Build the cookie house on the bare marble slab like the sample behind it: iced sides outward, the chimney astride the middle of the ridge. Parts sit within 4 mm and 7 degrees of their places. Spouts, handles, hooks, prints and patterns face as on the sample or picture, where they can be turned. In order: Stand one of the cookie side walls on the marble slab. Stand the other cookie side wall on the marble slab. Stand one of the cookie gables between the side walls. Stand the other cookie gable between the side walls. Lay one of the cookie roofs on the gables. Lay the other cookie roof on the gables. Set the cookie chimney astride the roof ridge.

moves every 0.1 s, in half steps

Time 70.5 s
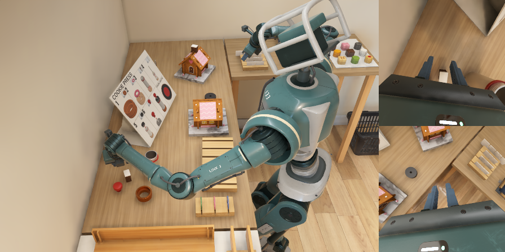C541 R565714627472585545558477579020e654680610 L423756489488591540596500529041e492715426

L507500488
hold
hold
hold
L507502490496496498500
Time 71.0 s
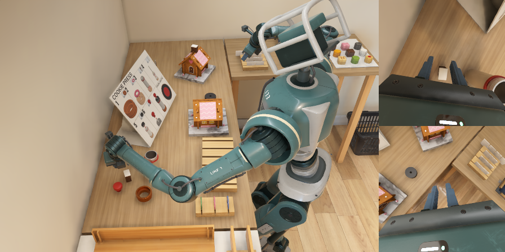C541 R565714627472585545558477578020e654680610 L424756488488591540595499530041e493716425

L516502479495494498500
L522504470493492497500
L524510467491490496500
L517518477493492495500
L509526491497496497500
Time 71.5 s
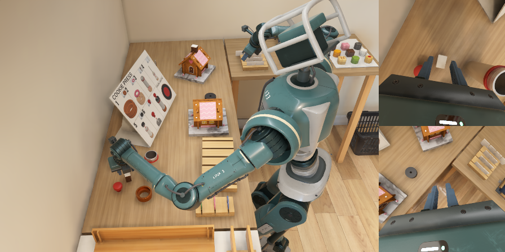C541 R565714627472585545558477579020e654680610 L429759481488594533593498537041e495717418

L503532499
L500536504498500499500
L498530505
L498520504
L500510500
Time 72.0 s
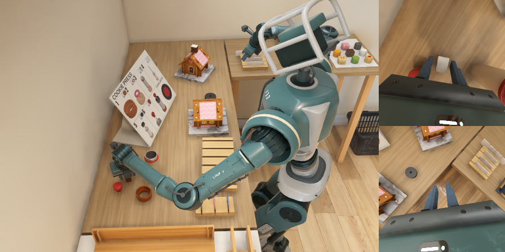C541 R564714627472585545558477579020e654680610 L429767481489594532593498537041e496719420

hold
hold
hold
L498500499500500500481
hold
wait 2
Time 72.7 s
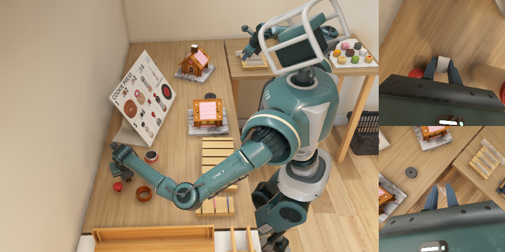C541 R564714627472585545558477579020e654680610 L429767481489594532593498537024e496719420

hold
hold
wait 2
L502480501
L505456504
L517428516500502500500
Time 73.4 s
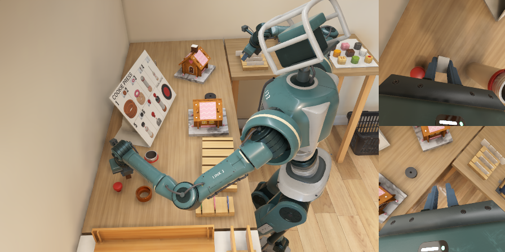C541 R564714627472585545558477579020e654680610 L430760482489594532593498537024e495718419

L532406532500504500500
L542398543500506500500
L548402545500508500500
L553408552500508500500e483484528
L559416559500508500500
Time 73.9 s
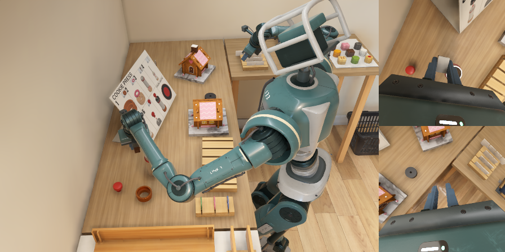C541 R565714627472585545558477578020e654680610 L443733495490594533595499531024e491711422

L569430568500510500500
L574444574500512500500
L578458580500512500500
L582470582500510500500e486482551
L584482583500510500500e490484552
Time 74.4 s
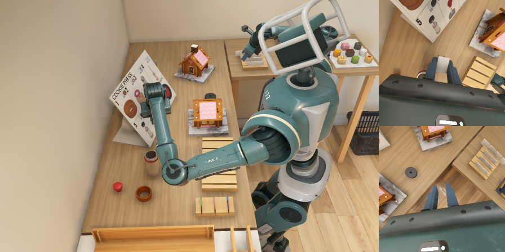C541 R564714627472585545558477578020e654680610 L464721517493594534598500522024e487707435

L585490586503512499500e491480555
L586496586503512499500e495484561
L584498583500510500500
L585500586500510500500
L585500586503510499500
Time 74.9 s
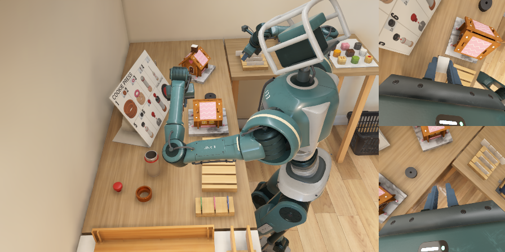C541 R565714627472585545558477578020e654680610 L488720541497594534599499511024e487704455

L585500584502510501500
L585498584502508501500
L585500586502508501500
L582504582500508500500
L570516570e538506567
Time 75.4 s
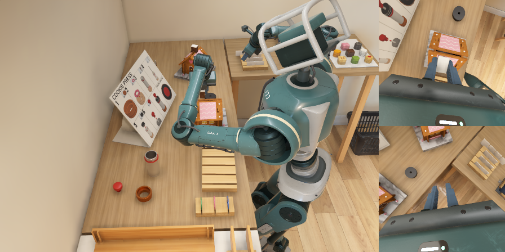C541 R565714627472585545558477578020e654680610 L511721564499594535600500504024e494702478

L555526555503504499500
L530532531
L508528508
L501516498
L498506499
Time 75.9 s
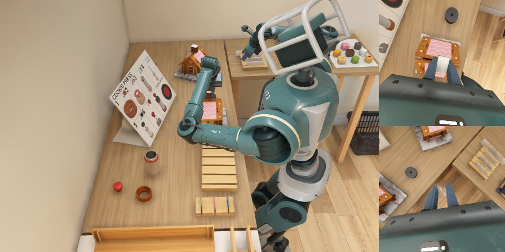C541 R564714627472585545558477579020e654680610 L517727570499593536600500502024e499705484

hold
L500500500
L498500499
L495506498
L489512495498498499500
L491516496
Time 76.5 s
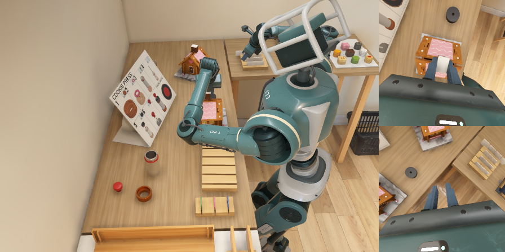C541 R565714627472585545558477579020e654680610 L515729569499593536600500503024e498706483

L498516499
L500514500
L500512500
L500510500
L500508500
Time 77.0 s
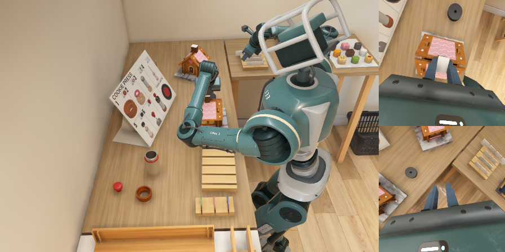C541 R564714627472585545558477579020e654680610 L515733569499594535600500503024e499707482

hold
hold
L500500500
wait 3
L500500500500500500517
hold
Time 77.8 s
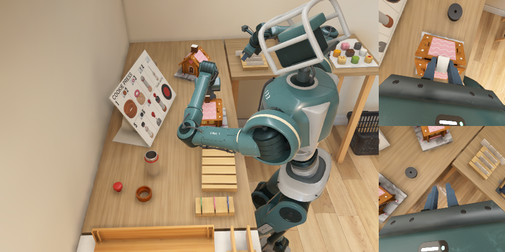C541 R565714627472585545558477579020e654680610 L515733569499594535600500503031e499707482

hold
hold
hold
hold
L502482496
L501460492
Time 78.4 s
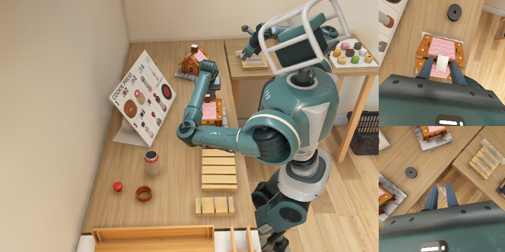C541 R564714627472585545558477579020e654680610 L515730569499594535600499503041e498707482

L499432478504498506500
L497416457509496510500
L496438424514494517500
L496470400515492524500e458490418
L498488396514492522500e462490413
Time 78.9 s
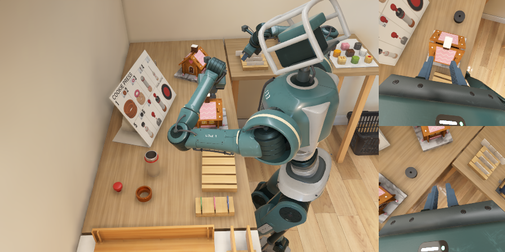C541 R564714627472585545558477579020e654680610 L515715550483588545599514509041e491701471

L499492408511494516500e468484418
L501500435505496509500e478478440
L501504459e486484459
L500504480
hold
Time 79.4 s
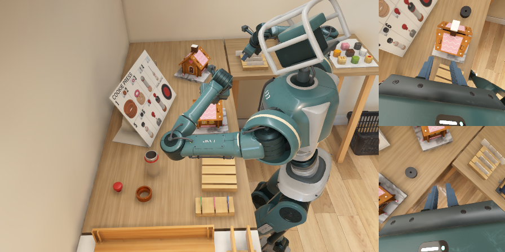C541 R565714627472585545558477579020e654680610 L515714537477585548597519512041e485697457

hold
hold
hold
hold
hold
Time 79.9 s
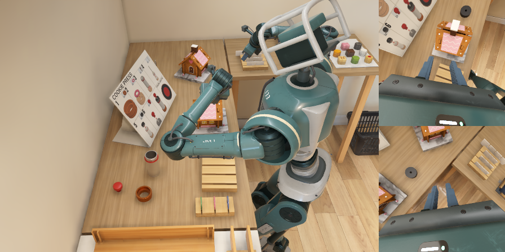C541 R564714627472585545558477579020e654680610 L515714538477585548597519512041e485697457

hold
hold
hold
hold
hold
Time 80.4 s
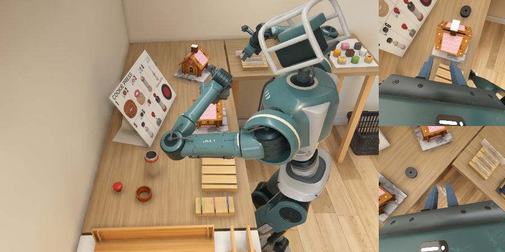C541 R564714627472585545558477579020e654680610 L515714538477585548597519512041e485697457

done
